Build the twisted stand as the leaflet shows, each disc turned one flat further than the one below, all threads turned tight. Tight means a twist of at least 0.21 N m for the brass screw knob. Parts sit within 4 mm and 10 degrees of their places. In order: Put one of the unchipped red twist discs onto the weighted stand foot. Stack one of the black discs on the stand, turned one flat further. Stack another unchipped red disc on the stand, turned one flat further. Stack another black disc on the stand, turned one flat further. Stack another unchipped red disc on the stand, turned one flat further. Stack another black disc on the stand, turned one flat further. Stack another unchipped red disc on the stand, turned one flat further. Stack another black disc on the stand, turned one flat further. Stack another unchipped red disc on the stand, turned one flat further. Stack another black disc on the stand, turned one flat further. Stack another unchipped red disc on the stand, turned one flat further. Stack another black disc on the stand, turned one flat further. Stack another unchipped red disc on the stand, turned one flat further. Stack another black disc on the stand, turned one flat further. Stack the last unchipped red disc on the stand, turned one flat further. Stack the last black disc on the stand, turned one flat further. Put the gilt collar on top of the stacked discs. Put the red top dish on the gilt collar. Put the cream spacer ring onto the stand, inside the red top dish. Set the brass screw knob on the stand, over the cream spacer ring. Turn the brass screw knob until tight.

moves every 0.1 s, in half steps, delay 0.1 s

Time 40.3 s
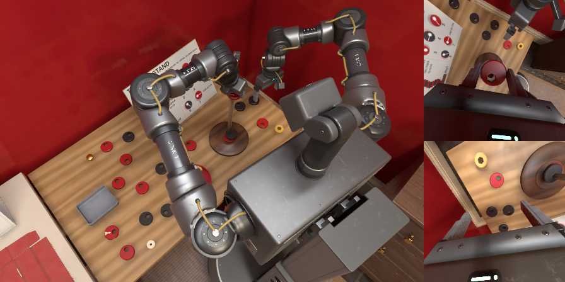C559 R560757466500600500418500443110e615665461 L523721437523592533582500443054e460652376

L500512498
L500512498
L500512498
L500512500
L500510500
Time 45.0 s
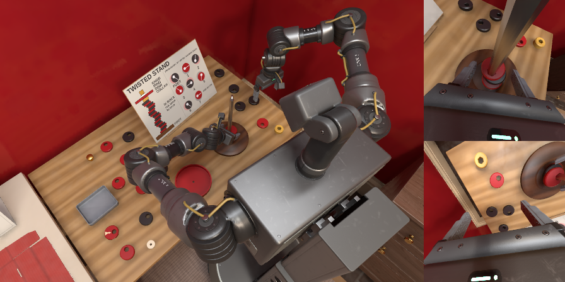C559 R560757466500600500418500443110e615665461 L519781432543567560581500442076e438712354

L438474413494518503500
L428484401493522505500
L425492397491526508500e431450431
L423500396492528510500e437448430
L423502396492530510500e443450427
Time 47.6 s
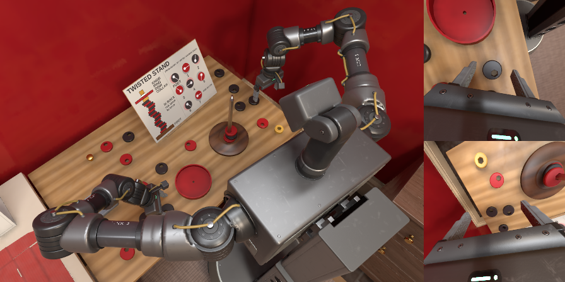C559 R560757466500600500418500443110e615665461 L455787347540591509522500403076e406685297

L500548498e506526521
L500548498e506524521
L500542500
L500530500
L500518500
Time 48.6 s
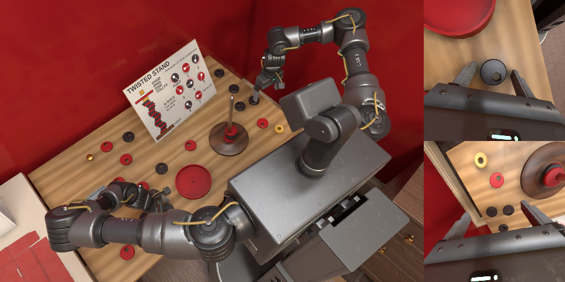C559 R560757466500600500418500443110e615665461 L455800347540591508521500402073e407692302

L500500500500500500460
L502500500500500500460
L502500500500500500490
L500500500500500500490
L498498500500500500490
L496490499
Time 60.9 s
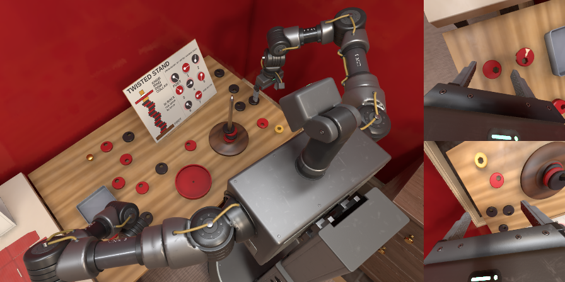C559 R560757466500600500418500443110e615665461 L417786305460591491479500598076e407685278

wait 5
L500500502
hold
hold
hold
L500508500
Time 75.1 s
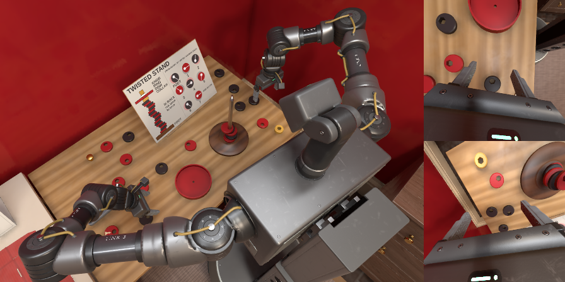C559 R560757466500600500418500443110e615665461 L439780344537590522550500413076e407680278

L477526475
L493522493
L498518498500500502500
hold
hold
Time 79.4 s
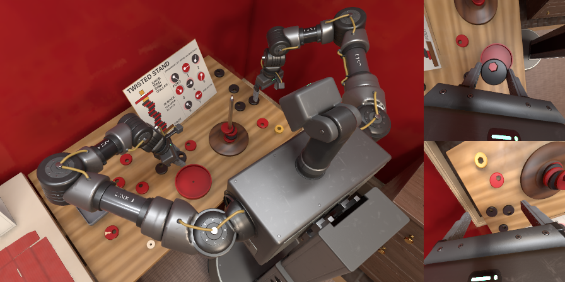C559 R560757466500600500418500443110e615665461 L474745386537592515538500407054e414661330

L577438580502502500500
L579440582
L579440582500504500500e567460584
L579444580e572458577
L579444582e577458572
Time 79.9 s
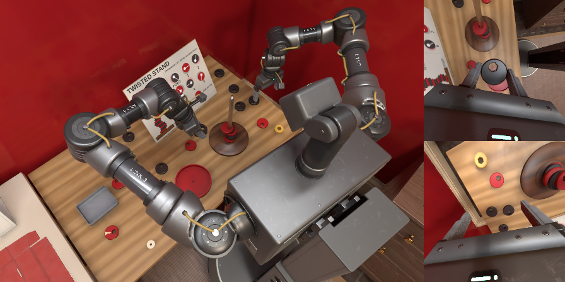C559 R560757466500600500418500443110e615665461 L494730406538592514535500406054e430651352

L579446584502502500500
L579448584
L574456578
L565468568
L547486549
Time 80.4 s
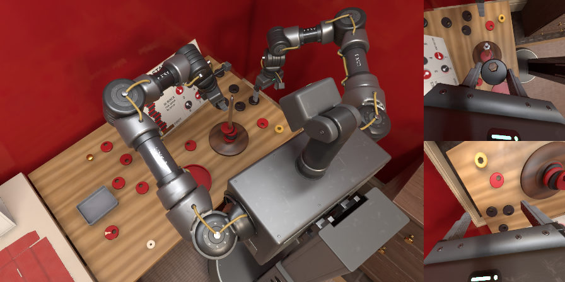C559 R560757466500600500418500443110e615665461 L514717427538592514534500406054e452644369

L525502526
L508510511
L500512502
L500508500
L500504500500502500500
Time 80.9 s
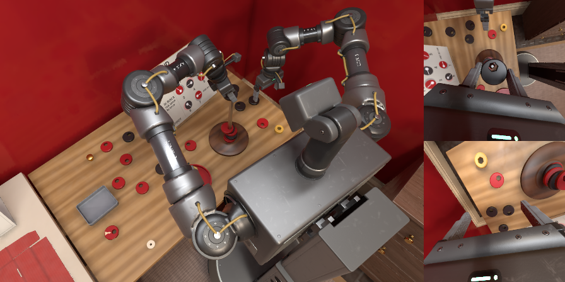C559 R560757466500600500418500443110e615665461 L519718433538591514534500406054e456645372

hold
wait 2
L500500498
hold
L500502500
L500506500
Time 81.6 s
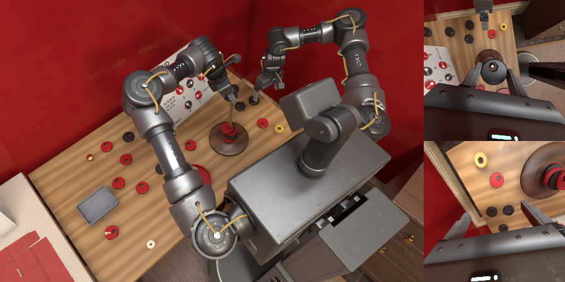C559 R560757466500600500418500443110e615665461 L519718433538591514534500406054e456645372

L500512500
L500512498
L500512498
L500512500
L500512500
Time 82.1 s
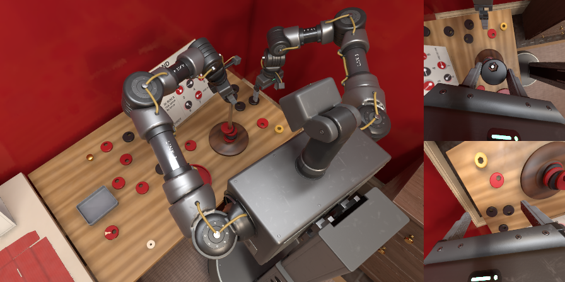C559 R560757466500600500418500443110e615665461 L519721432538591514534500406054e456647372

L500510500
L500512498
L500512498
L500510498
L500508500
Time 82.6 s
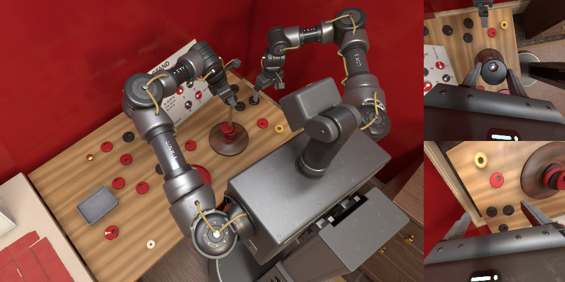C559 R560757466500600500418500443110e615665461 L519724432538591514534500406054e456649373

L500506500
L500506500
L500506500
L500506500
L500506500
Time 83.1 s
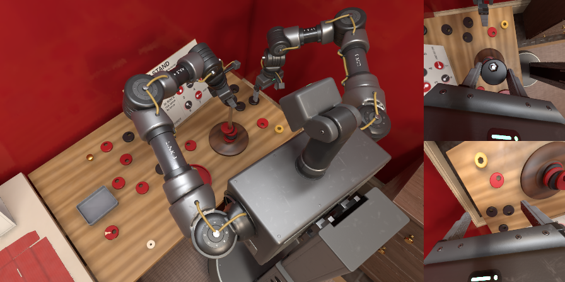C559 R560757466500600500418500443110e615665461 L519726433538591514534500406054e456650373

L500508498
L500510498
L500510498
hold
hold
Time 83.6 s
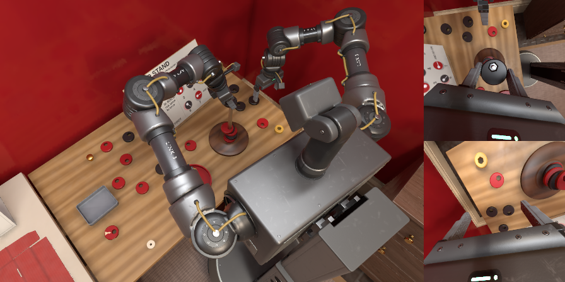C559 R560757466500600500418500443110e615665461 L519728433538591514534500406054e455651373

hold
L500510500500500500509
L500524498500500498500
L500540498501500496500
L500546498503500491500
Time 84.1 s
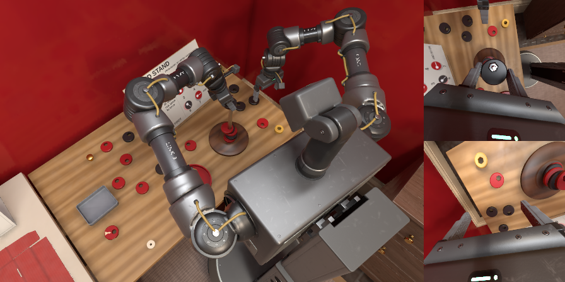C559 R560757466500600500418500443110e615665461 L519733433539591514534500406054e454655374

L500540498505500483500
L500526498508500474500
L500530498511500472500
L498542498511500472500
L498558498509500472500
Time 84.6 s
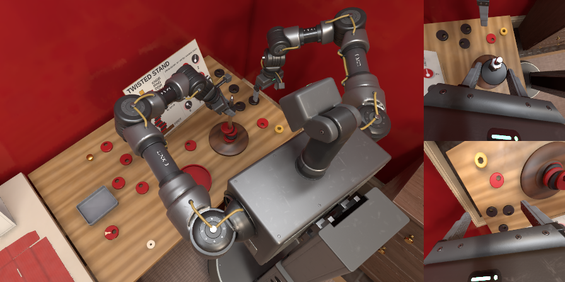C559 R560757466500600500418500443110e615665461 L519744433559578522534501406055e443671369

L498568498507500472500
L498578498506500477500
L498584498507500483500
L498586498
L498584498
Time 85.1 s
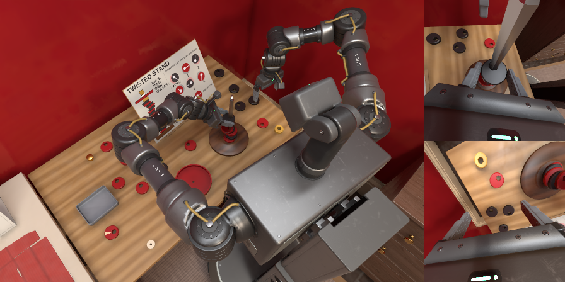C559 R560757466500600500418500443110e615665461 L519762433570567526534500406055e440693363

L498570498
L498556498
L498538498
L499526496500500500521
hold
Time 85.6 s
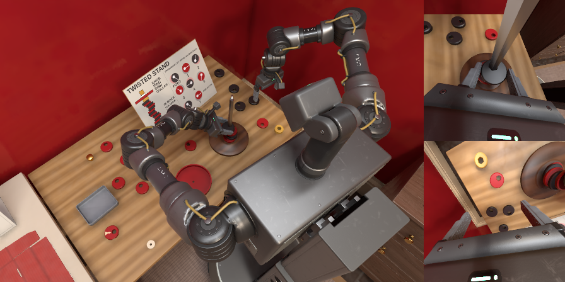C559 R560757466500600500418500443110e615665461 L519774433570567526534500406055e443701363

hold
hold
hold
L500500502
hold
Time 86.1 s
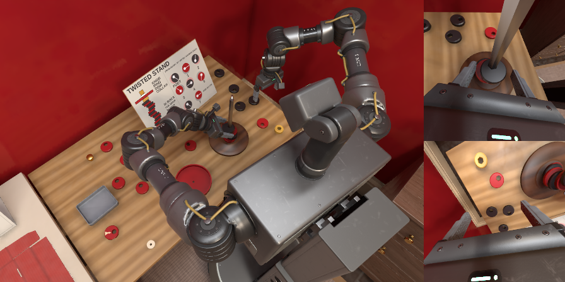C559 R560757466500600500418500443110e615665461 L519775432570567526534500406076e443701363

hold
hold
L491490497
L478482492
L459474485498500502500
L441472476498498502500
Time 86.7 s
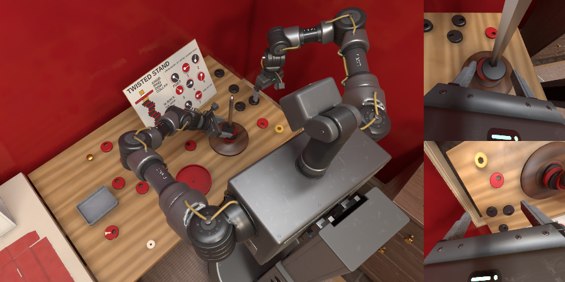C559 R560757466500600500418500443110e615665461 L514772431569567525534500406076e439698361

L417478464499492504500
L392486452497488509500
L379496446496486511500
L379502446494486511500e439466431
L381508445494486511500
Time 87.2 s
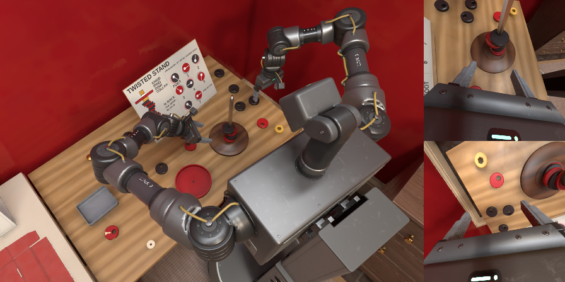C559 R560757466500600500418500443110e615665461 L488769419561573530544500410076e423691345

L381508447494484511500
L379510448492482512500
L377510448492482512500
L375512446490484514500
L377514448490484514500
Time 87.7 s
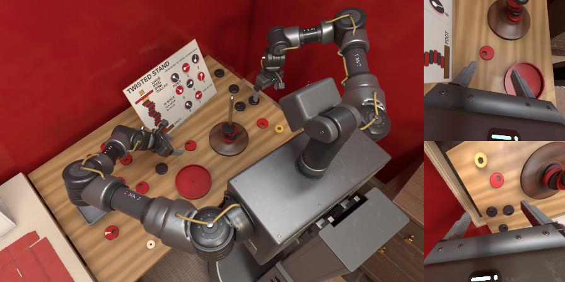C559 R560757466500600500418500443110e615665461 L457772405549581534557500418076e413685327

L377516448490482512500
L379516448492484512500
L376516442490484512500e486484454
L378516442492486510500e488484464
L378518442492486510500
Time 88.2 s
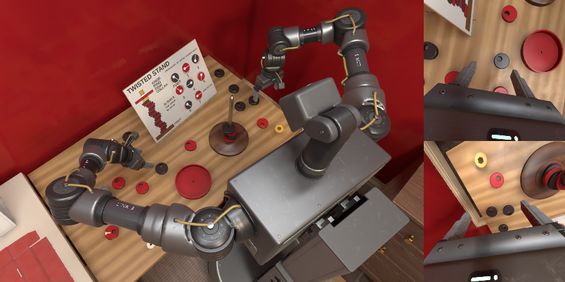C559 R560757466500600500418500443110e615665461 L425776391536588533568500427076e408681315

L385520445492488510500
L396524449493488507500
L409528455495490505500
L440530470497494505500
L469528485
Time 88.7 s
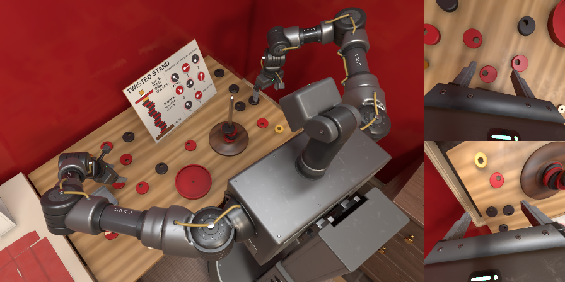C559 R560757466500600500418500443110e615665461 L401782379528591531574500433076e407683311

L491524495498500502500
L498518498
hold
hold
hold
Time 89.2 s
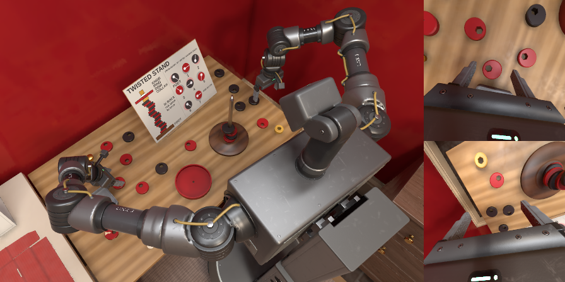C559 R560757466500600500418500443110e615665461 L399786378527591530574500433076e408685312

L500508502
L500518502500502500500
L500536500500504500500
L500548500
L500550500
L500542500
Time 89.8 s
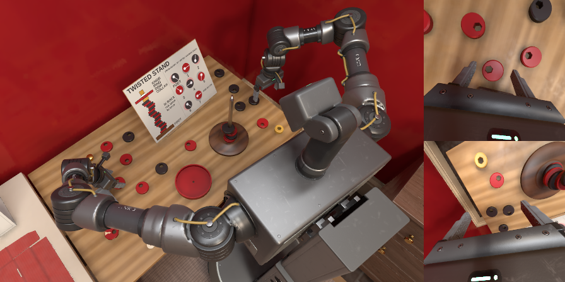C559 R560757466500600500418500443110e615665461 L399794379528591530573500432076e410692316

L500530498
L500518500
L500508500
hold
hold
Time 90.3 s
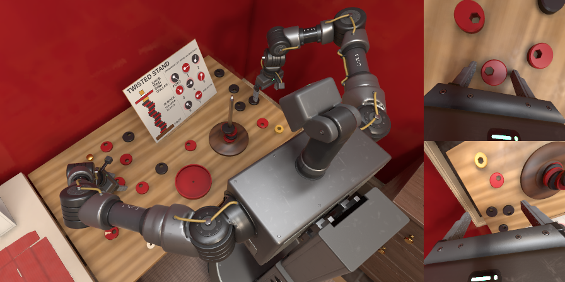C559 R560757466500600500418500443110e615665461 L399800379528591530573500432076e411695317

L500500500
hold
L500500500500500500460
L500500500500500500460
L500500500500502500460
L500500500500500500460
L500498500500500500460
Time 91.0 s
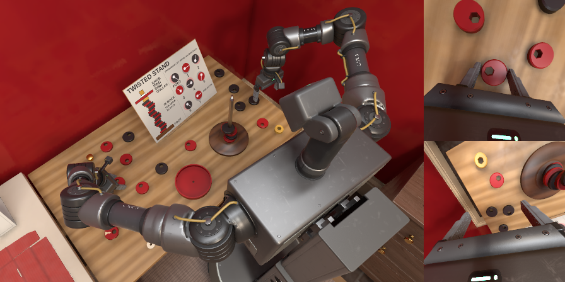C559 R560757466500600500418500443110e615665461 L399800379528591530573500431054e411695318

L500500500500500500490
L500494498500500500490
L497486494500500500490
L495472493
L497458492
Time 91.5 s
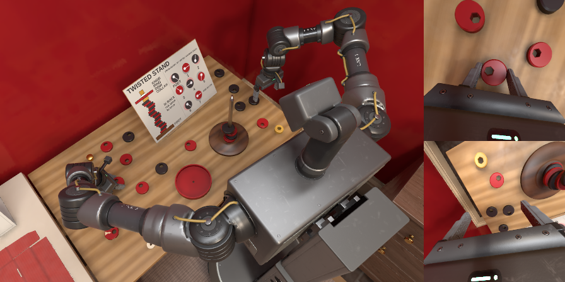C559 R560757466500600500418500443110e615665461 L399797378528591530573500432054e410693316

L510444498500502500500
L532434509500504500500
L557428525500506500500
L577426535500508498500
L588428542498508498500
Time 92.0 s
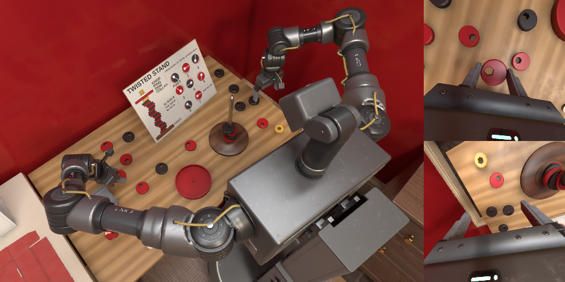C559 R560757466500600500418500443110e615665461 L409780382529591529570501429054e407681311

L593432545498508500500
L595432546500510500500
Re498500500 L597432546500512498500e508460535
L597434542500512498500e511460541
L597434542500512500500e514460544
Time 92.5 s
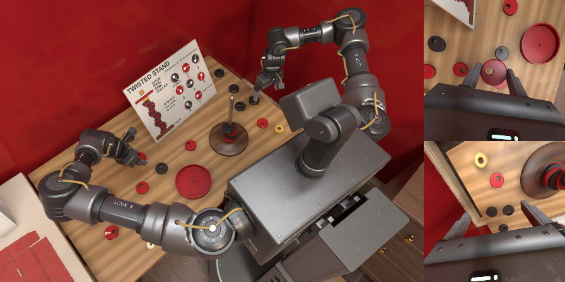C559 R560757466500600500418500443110e615665461 L433763393531591526564500423054e409671319

L597432542500510500500e516460546
L599430542500512498500
L596432538500512498500
L596432538500512500500
L598430540500512500500
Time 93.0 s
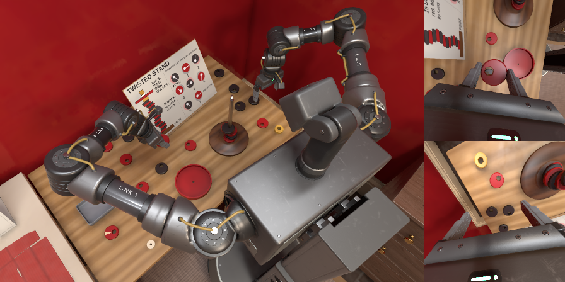C559 R560757466500600500418500443110e615665461 L457746404534591523556500417054e415662332

L600432540500514500500
L600436540500514498500
L599438542500512500500
L599440542500512500500e558458565
L601442543500512500500e564456564
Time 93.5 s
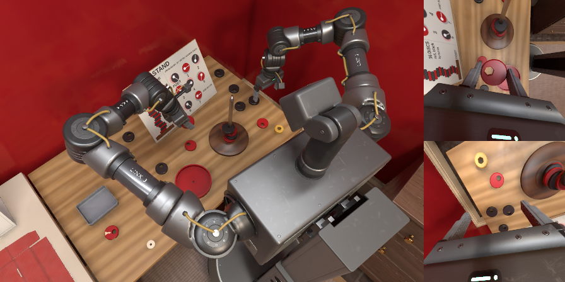C559 R560757466500600500418500443110e615665461 L483729414536592518546500411054e427651349

L603446545500510498500e570462563
L603448545502510500500
L604452547502510500500
L605456547500510500500
L597468544500508500500
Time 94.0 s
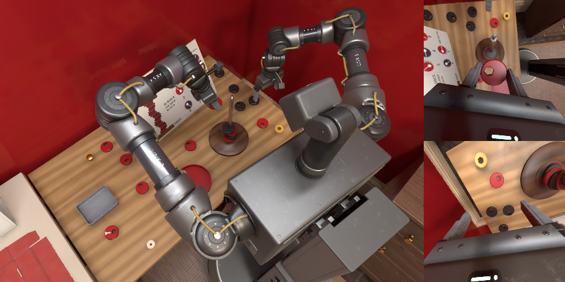C559 R560757466500600500418500443110e615665461 L509716426538591515538500407054e447643365

L577484535502506500500
L551500524
L526512512
L509518505
L502518500
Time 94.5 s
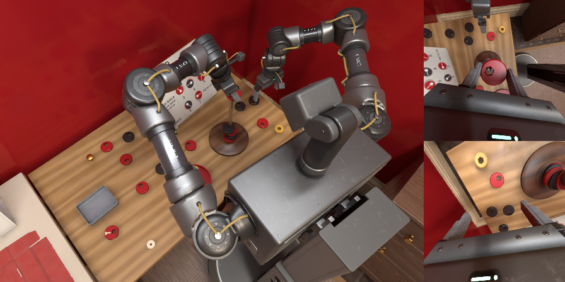C559 R560757466500600500418500443110e615665461 L522717432538591514535500406054e457643372

L500512500
L500506500
hold
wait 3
L500502500
L500506500
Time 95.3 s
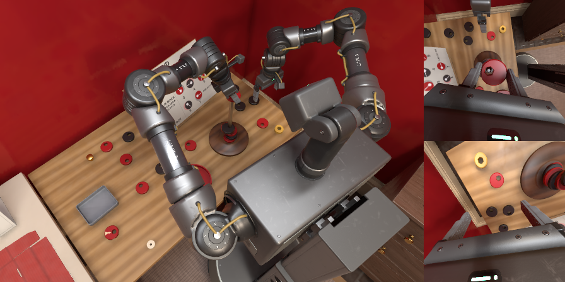C559 R560757466500600500418500443110e615665461 L522718432538591515535500406054e457644372

L500510498500502500500
L500512498
L500512498
L500512500
L500512500
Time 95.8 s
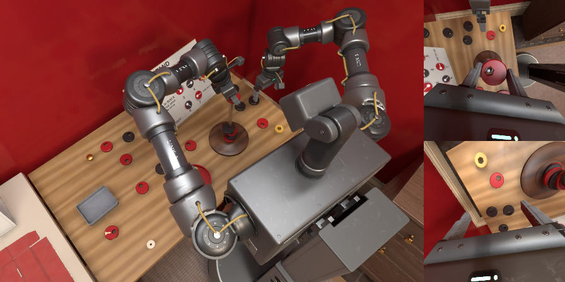C559 R560757466500600500418500443110e615665461 L522721432538591514534500406054e457646373

L500512500
L500512498
L500512498
L498510500
L500508500
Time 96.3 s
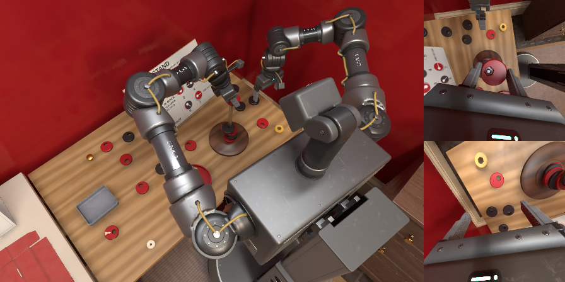C559 R560757466500600500418500443110e615665461 L522724432538591514534500406054e457648373

L500506500
L500506498
L500504500
L500504500
L500506500
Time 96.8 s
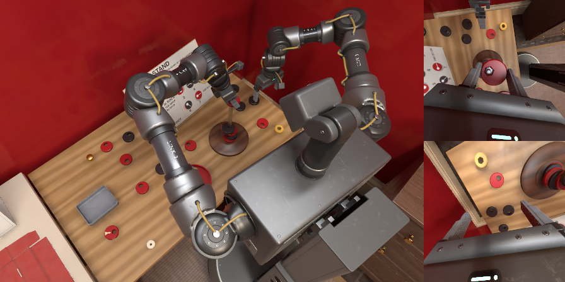C559 R560757466500600500418500443110e615665461 L522726432538591514534500406054e457649373

L500510498
L500512498
L500510500
hold
hold
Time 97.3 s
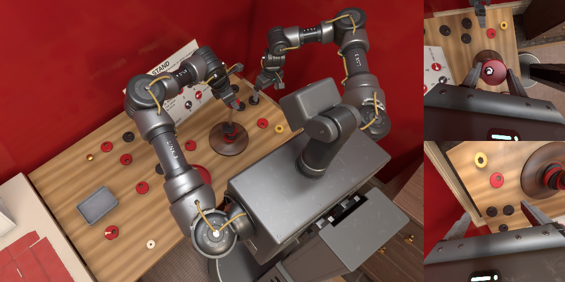C559 R560757466500600500418500443110e615665461 L522728432538591514534500406054e457651374

L500500498500500500509
L500510498
L500522500
L500536500500500498500
L500544500501500494500
L500538500506500485500
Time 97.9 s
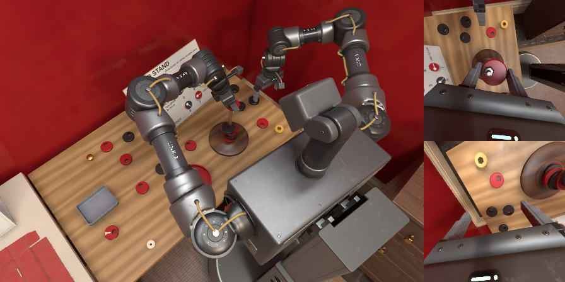C559 R560757466500600500418500443110e615665461 L522734432539591514534500406055e455656375

L500526498508500476500
L498526498509500472500
L500534498511500472500
L500550498509500472500
L498562498510500474500
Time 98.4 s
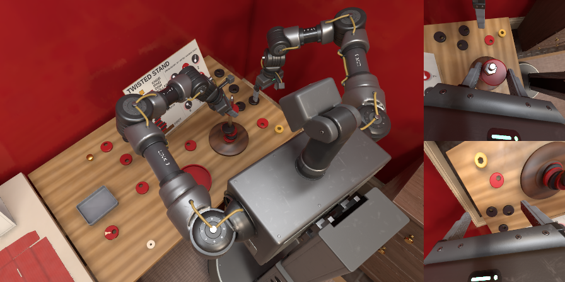C559 R560757466500600500418500443110e615665461 L522742432557579521534500406055e443673369

L498572498508500476500
L498574498506500479500
L500578498504500487500
L500576498
L500568498
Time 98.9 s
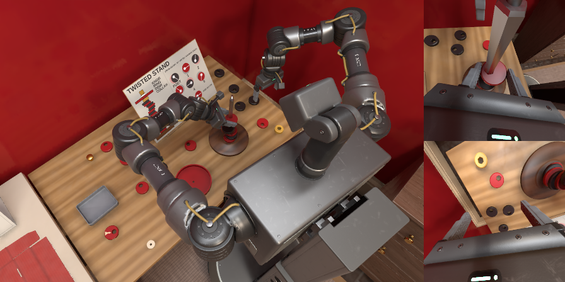C559 R560757466500600500418500443110e615665461 L522761432570567526534500406055e441693364

L500554498
L500536498
L500522498500500500521
hold
hold
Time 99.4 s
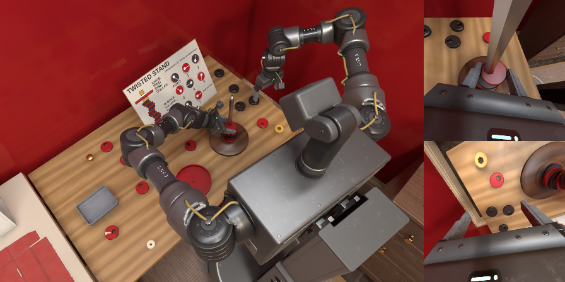C559 R560757466500600500418500443110e615665461 L522771432570567526535500406056e443698364

hold
L498500500
hold
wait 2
L491490497
L481482493
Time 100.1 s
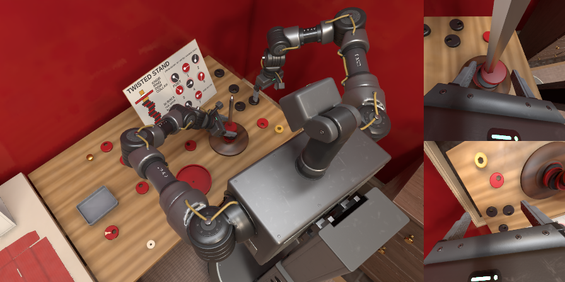C559 R560757466500600500418500443110e615665461 L521771432570567526534500406076e442698364

L461472484
L443470477
L419476465
L401488456
L388500450
